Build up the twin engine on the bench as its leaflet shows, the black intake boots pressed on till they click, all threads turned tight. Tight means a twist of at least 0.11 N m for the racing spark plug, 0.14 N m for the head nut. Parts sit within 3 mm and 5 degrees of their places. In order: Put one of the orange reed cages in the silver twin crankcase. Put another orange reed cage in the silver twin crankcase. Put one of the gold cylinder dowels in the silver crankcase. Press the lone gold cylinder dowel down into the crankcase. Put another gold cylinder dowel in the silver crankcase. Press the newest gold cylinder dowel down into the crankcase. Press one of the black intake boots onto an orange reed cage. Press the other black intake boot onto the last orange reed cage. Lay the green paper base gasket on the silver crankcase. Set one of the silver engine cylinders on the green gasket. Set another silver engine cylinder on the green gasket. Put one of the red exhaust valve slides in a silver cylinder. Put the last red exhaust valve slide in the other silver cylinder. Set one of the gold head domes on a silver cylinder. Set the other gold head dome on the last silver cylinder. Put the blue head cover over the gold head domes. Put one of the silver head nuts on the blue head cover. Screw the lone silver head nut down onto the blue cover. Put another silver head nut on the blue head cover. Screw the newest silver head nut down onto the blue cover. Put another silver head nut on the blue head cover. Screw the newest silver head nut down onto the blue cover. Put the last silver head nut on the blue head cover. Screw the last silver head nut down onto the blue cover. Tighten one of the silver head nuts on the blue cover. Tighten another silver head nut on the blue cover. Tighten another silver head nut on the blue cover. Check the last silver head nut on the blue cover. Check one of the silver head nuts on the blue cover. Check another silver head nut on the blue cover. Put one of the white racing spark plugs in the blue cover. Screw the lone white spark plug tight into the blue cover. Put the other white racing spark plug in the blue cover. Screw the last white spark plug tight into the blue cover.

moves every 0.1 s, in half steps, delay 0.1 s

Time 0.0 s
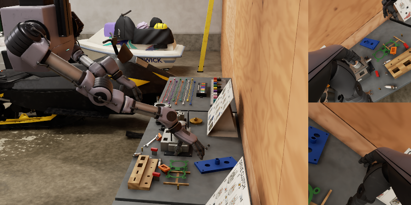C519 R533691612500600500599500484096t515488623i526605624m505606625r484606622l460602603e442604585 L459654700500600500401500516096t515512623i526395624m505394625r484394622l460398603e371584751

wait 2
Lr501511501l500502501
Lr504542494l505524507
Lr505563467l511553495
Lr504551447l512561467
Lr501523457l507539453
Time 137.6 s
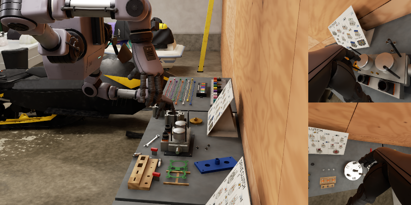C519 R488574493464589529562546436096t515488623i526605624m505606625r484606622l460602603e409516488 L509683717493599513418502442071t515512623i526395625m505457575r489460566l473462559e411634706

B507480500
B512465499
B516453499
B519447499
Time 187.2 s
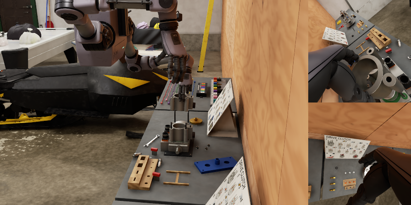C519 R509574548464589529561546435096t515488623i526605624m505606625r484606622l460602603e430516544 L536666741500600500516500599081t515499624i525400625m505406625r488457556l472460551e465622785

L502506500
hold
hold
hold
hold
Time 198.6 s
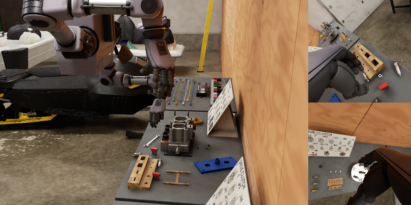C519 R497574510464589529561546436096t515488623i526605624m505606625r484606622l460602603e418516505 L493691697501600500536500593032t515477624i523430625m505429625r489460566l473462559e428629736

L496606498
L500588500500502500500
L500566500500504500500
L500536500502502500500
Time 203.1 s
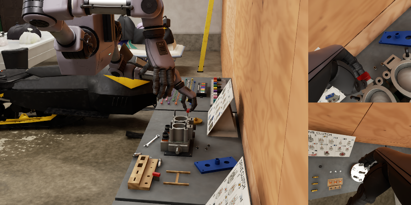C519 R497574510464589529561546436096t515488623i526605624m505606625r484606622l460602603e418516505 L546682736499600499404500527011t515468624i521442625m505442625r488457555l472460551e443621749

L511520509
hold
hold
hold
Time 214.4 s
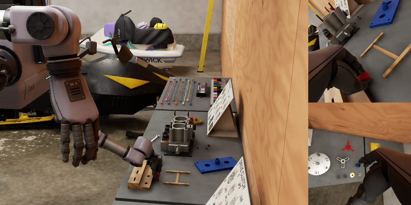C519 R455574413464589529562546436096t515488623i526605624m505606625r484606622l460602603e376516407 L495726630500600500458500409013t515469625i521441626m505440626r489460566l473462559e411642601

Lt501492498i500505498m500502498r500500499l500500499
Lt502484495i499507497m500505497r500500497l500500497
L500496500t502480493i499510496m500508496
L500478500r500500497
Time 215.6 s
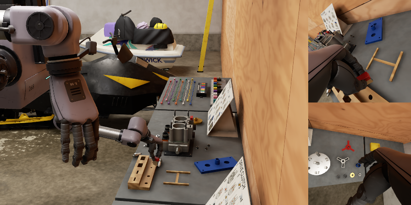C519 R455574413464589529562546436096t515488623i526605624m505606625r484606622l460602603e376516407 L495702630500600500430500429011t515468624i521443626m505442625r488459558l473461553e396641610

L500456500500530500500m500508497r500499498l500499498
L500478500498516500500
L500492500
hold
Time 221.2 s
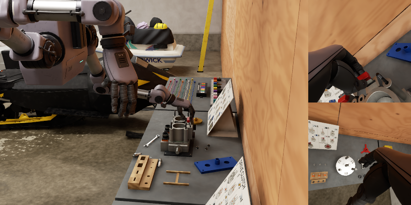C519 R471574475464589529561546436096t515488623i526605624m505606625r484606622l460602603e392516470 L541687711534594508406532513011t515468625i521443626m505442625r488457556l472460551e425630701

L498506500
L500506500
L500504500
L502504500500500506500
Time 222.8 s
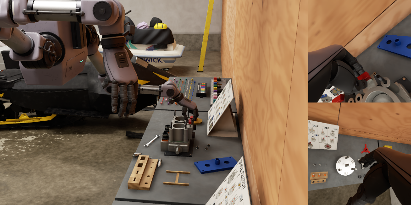C519 R471574475464589529561546436096t515488623i526605624m505606625r484606622l460602603e392516470 L544690711506600504401506514011t515468625i521443626m505442625r488457556l472460551e440628698

hold
L500500500
hold
hold
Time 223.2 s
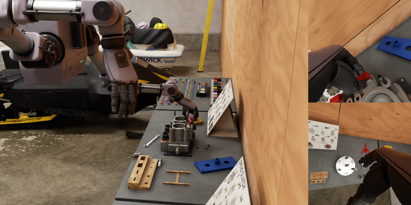C519 R471574475464589529561546436096t515488623i526605624m505606625r484606622l460602603e392516470 L545691712505600500401505514011t515468625i521443626m505442625r488457556l472460551e441627699

hold
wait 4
L500508498
L500518498t502486496i499508497m500505498
L500524500t501495499i500503499m500502499
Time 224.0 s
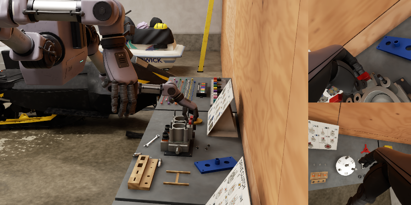C519 R471574475464589529561546436096t515488623i526605624m505606625r484606622l460602603e392516470 L544692711505600500401505514011t515468625i521443626m505442625r488457556l472460551e441627698

L500522500t500501500i500499500m500499500
L500514500
Lt500501500i500499500
Lt500501500m500499500
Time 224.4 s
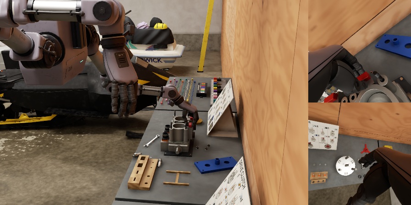C519 R471574475464589529561546436096t515488623i526605624m505606625r484606622l460602603e392516470 L545695712505600501401505514014t515470625i521441626m505440626r488457556l472460551e442628697

Lt500503500i500497500m500497500
Lt500506499i501493499m500493499r500501503l500501502
Lt500508499i501492499m500493499r500503506l501502505
Lt500507499m500495500r500503506l501502507
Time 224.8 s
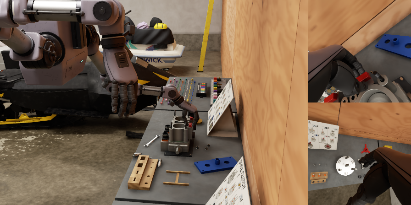C519 R471574475464589529561546436096t515488623i526605624m505606625r484606622l460602603e392516470 L545695712505600501401505514022t515473624i522436626m505436625r488457557l472461552e442628696

L500496500t500502500r500502506
L500480500t500498500r500500505l500500504
L500462500t500500501i500497500m500497500
L502444502t500504500i501494500m500493500r500500502
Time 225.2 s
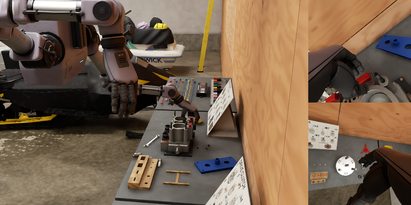C519 R471574475464589529561546436096t515488623i526605624m505606625r484606622l460602603e392516470 L544693711505600500401505514029t515476624i522432625m505432625r489460565l473462559e442628697

L500438502500502502500t500506500i501493500m500493500
L502440500498502504500t500504500
L500450500498502504500i500498500
L500470500
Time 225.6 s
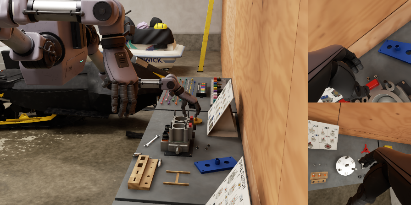C519 R471574475464589529561546436096t515488623i526605624m505606625r484606622l460602603e392516470 L545680712504600500401504514042t515482624i523425625m505425625r489460566l473462559e439625703

L500492500500500502500
hold
hold
hold
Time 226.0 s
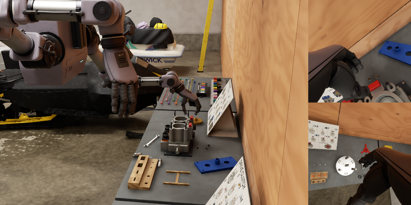C519 R471574475464589529561546436096t515488623i526605624m505606625r484606622l460602603e392516470 L545678712503600500401503515042t515482624i523425625m505425625r489460566l473462559e440624704

B500506500
B501518500
B502531500
B503543501
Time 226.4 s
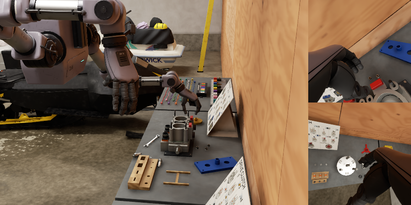C519 R472573479464589529561546436096t515488623i526605624m505606625r484606622l460602603e393516473 L546678716503600500401503515042t515482624i523425625m505425625r489460566l473462559e440624707

B504552501
B504559500
L500498502 B504564500
B504564501
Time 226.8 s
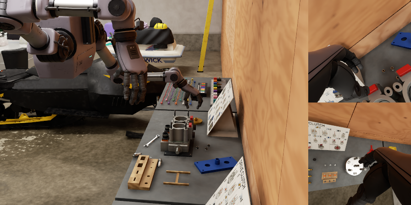C519 R477574502464589529561546436096t515488623i526605624m505606625r484606622l460602603e398516494 L551678739503600500401503515042t515482624i523425625m505425625r489460566l473462559e445624728

B504562501
B504557500
B504552500
B503542500
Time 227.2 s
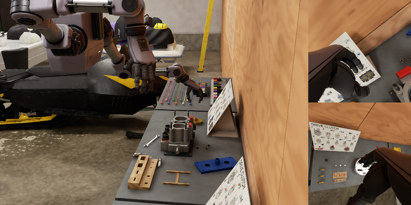C519 R483574528464589529562546436096t515488623i526605624m505606625r484606622l460602603e404516520 L556678765503600500401503514042t515482624i523425625m505425625r489460566l473462559e451624754

B502531500
B501517500
hold
hold
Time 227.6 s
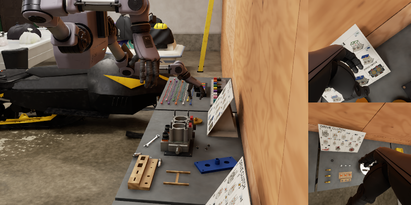C519 R486574539464589529562546436096t515488623i526605624m505606625r484606622l460602603e407516534 L559678776503600500401503514042t515482624i523425625m505425625r489460566l473462559e454624768

hold
hold
hold
hold
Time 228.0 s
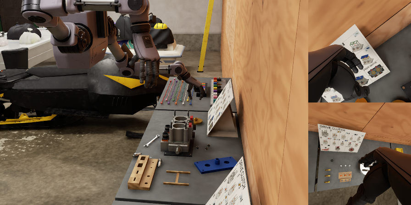C519 R486574539464589529562546436096t515488623i526605624m505606625r484606622l460602603e407516533 L559678775503600500401503514042t515482624i523425625m505425625r489460566l473462559e454624768

L492518501
L480540502
L466568503500500502500
L460584503500502502500
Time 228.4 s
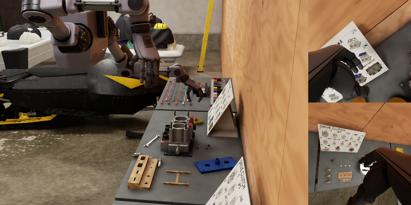C519 R486574539464589529562546436096t515488623i526605624m505606625r484606622l460602603e407516533 L556683776503600500401503514042t515482624i523425625m505425625r489460566l473462559e452625767

L456594501
L456596503500502502500
L456594503
L458588503500500502500
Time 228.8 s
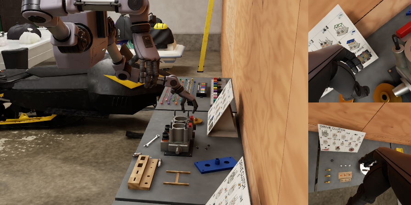C519 R486574539464589529562546436096t515488623i526605624m505606625r484606622l460602603e407516534 L547703776501600500401501516042t515482624i523425625m505425625r489460566l473462559e449629763

L464572503
L476550502
L488526501
L496510500
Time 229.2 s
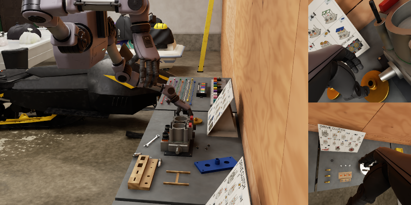C519 R486574539464589529562546436096t515488623i526605624m505606625r484606622l460602603e407516534 L540717777500600500401500516042t515482624i523425625m505425625r489460566l473462559e449631759

hold
hold
hold
L498514500
L498530498
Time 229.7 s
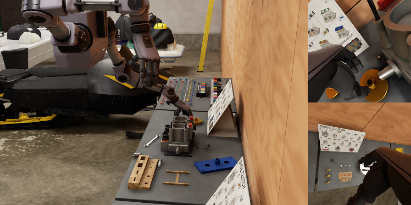C519 R486574539464589529562546436096t515488623i526605624m505606625r484606622l460602603e407516534 L540717777500600500401500516042t515482624i523425625m505425625r489460566l473462559e449631759

L498538496498502500500
L500536498t500497500i500502500m500502500
L500532502t500494500i499505500m500506500
L500528500t500491500i499509500m500509500
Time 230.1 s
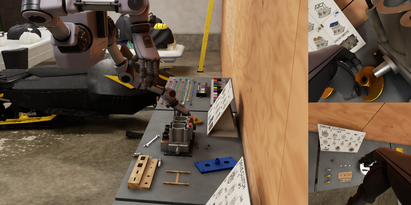C519 R486574539464589529562546436096t515488623i526605624m505606625r484606622l460602603e407516534 L540725777500600499401500517040t515481625i523426625m505426625r489460566l473462559e456631755

L500518500t500489500i499510500m500510500
Lt500490500i499506500m500506500
Lt500499500i499506500m500506500
L500500500t501494498i500504499m500504498
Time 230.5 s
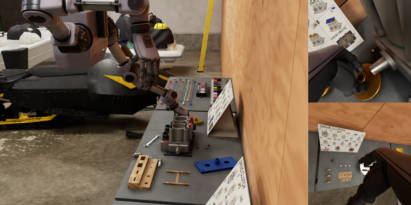C519 R486574539464589529562546436096t515488623i526605624m505606625r484606622l460602603e407516534 L540728777500600499401500516022t515472625i522434626m505435626r489460566l473462559e459630754

Lt502481493i499510496m500510495r500500498l500500498
Lt504468487i499515494m500514493r500500497
Lt504466485i499516494m500516493l500500497
Li499517494r500500497
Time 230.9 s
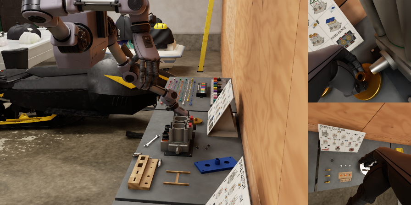C519 R486574539464589529562546436096t515488623i526605624m505606625r484606622l460602603e407516534 L539729777500600499401500516018t515470624i522436625m505437625r489460564l473462557e459630754

L502496500m500516493r500500497l500500498
L502478502l500500498
L500454502m500517492r500500497l500500498
L500432498
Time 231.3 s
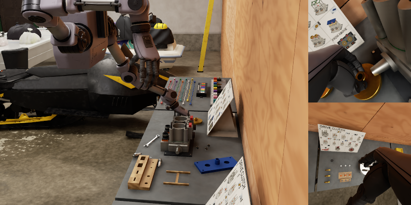C519 R486574539464589529562546436096t515488623i526605624m505606625r484606622l460602603e407516534 L539724776500600500401500517018t515469624i522436625m505436625r489460560l473462554e454631756

L501416490r500499497l500499498
L501390482
L494382474
L496380474r500499499l500499498
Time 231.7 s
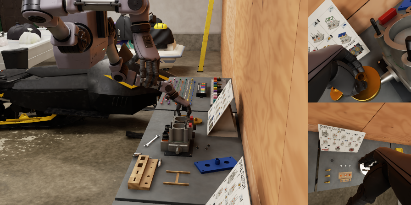C519 R486574539464589529562546436096t515488623i526605624m505606625r484606622l460602603e407516534 L539706774500600500401500516018t515470624i522436625m505436625r488459557l473461553e443631762

L498382472
L495392458
L490404445r500499499l500499499
L489430433
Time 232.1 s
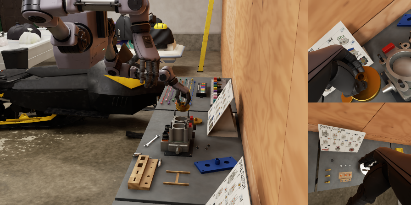C519 R486574539464589529562546436096t515488623i526605624m505606625r484606622l460602603e407516533 L537683766500600500401500516018t515470624i522436625m505436625r488458557l472460551e434625773

L489456429
L489482433
L489500439
L489526437
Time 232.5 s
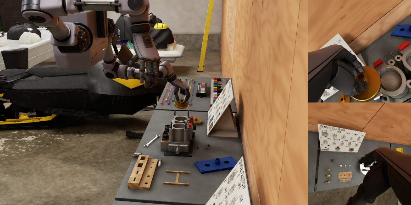C519 R486574539464589529562546436096t515488623i526605624m505606625r484606622l460602603e407516534 L535675752500600500401500516018t515470624i522436625m505436625r488457556l472460550e430628769

L489550435
L493560456
L499558484
L502534502
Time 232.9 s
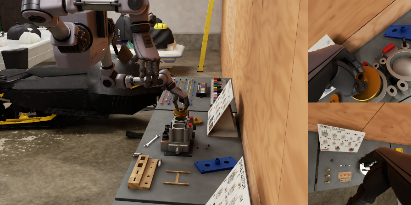C519 R486574539464589529562546436096t515488623i526605624m505606625r484606622l460602603e407516534 L533685741500600499401500516018t515470624i522436625m505436625r488457556l472460550e428637752

hold
hold
hold
L500500502490500501500
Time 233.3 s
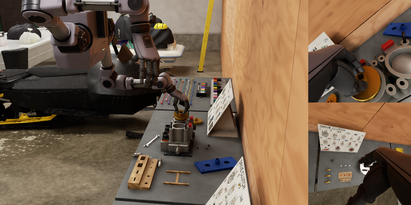C519 R486574539464589529562546436096t515488623i526605624m505606625r484606622l460602603e407516534 L533688741500600499401500517018t515470624i522436625m505436625r488457556l472460550e428638750

L500502504478500500500
L501504508470500500500
L501506508466500501500
L501504508468498500500
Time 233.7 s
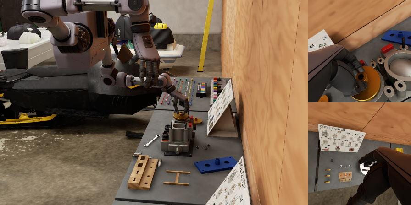C519 R486574539464589529562546436096t515488623i526605624m505606625r484606622l460602603e407516534 L533689741500598483401503516018t515470624i522436625m505436625r488457556l472460550e429635757

L500504506474498500500
L500506504
L500508502494500498500
L500510500
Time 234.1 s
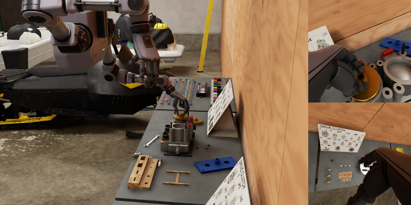C519 R486574539464589529562546436096t515488623i526605624m505606625r484606622l460602603e407516534 L533691742500595468401505515018t515470624i522436625m505436625r488457556l472460550e429631764

L500510500500500500500
hold
L500502500
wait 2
Lt501483495i499509498m500509497
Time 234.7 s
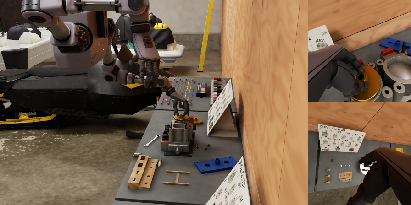C519 R486574539464589529562546436096t515488623i526605624m505606625r484606622l460602603e407516534 L533692742500595468401506515019t515470624i522436625m505436625r488457556l472460550e430631763

Lt499500500i500501500m500501500
Lt500501500i500499500m500499500
L498504500
Lt500500499i500499500m500499500
Li500499500m500499500
Lt500504500i500495500m500494501
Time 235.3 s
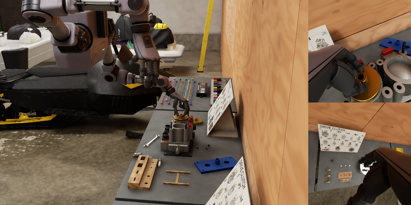C519 R486574539464589529562546436096t515488623i526605624m505606625r484606622l460602603e407516534 L533692742500595468401506515023t515473624i522434625m505435625r488457556l472460550e430631763

Lt500508500i501491499m500490500r500502505l500501504
Li501493500m500488501r500501505l500501505
Lt500504500i500497500m500489500r500500506l500501505
Lt500502501m500493501r500501505l500501504
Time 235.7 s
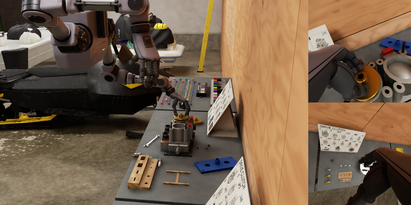C519 R486574539464589529562546436096t515488623i526605624m505606625r484606622l460602603e407516534 L533692742500595468401505515038t515479624i523426625m505426625r488459560l472461554e430631763

Lr500501505l500501504
Lm500502500l500501504
Lt500499500m500504500l500501502
Lm500505500
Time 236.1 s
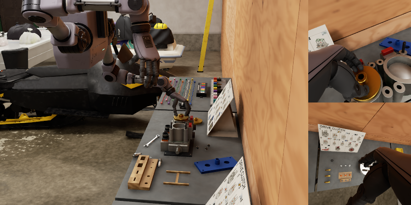C519 R486574539464589529562546436096t515488623i526605624m505606625r484606622l460602603e407516534 L533692742500595468401505515040t515480625i523427625m505423625r489460566l473462559e430631763

Lt500496499i500501500m500501500
Lt501490498i500505499m500503499r500500498l500500498
Lt501484497i499508499m500505499r500500497
Lt500504501i500499501m500502501r500501501l500500501
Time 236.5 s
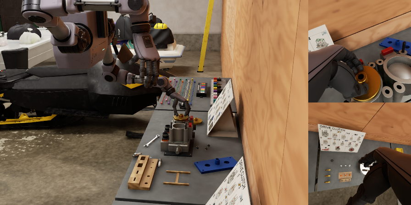C519 R486574539464589529562546436096t515488623i526605624m505606625r484606622l460602603e407516534 L533692742500595468401505515027t516472623i522431624m505427624r489459564l473462558e430631763

Li500496501
Lt499511501r500500502
L500490500t499505500i500498500m500498501
L500468498502496502500
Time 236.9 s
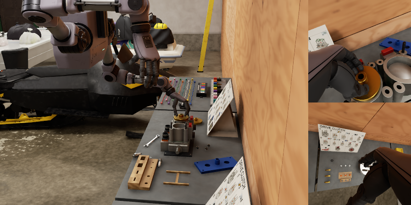C519 R486574539464589529562546436096t515488623i526605624m505606625r484606622l460602603e407516534 L533692742500595468401505515036t515479624i523428625m505429625r489460566l473462560e430631763

L500446498510490501500t500502500i500497500m500497500
L500438496518484501500
L500444496520480502500
L502454496518480503500
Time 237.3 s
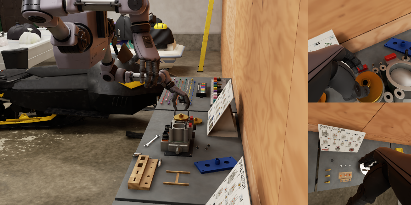C519 R486574539464589529562546436096t515488623i526605624m505606625r484606622l460602603e407516534 L533682742502597476400504507041t515482624i523425626m505425625r489460566l473462560e427631764

L502468498512486501500
hold
hold
hold
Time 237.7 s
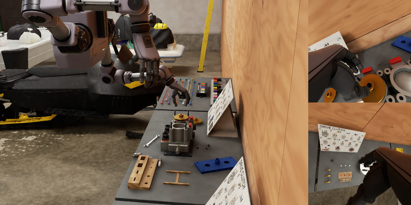C519 R486574539464589529562546436096t515488623i526605624m505606625r484606622l460602603e407516534 L533676742503599483400502499042t515482624i523425626m505425625r489460566l473462560e426633760

hold
B501503500
B505512500
B510525500
B516539500
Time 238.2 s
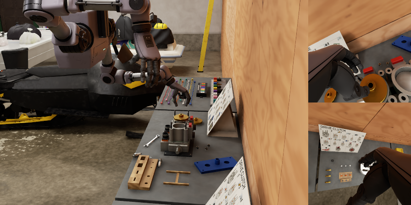C519 R488574543464589529562546436096t515488623i526605624m505606625r484606622l460602603e410516538 L536677746503599483400502499042t515482624i523425626m505425625r489460566l473462560e429633764

B519548500
B522554500
B523557500
B523557500
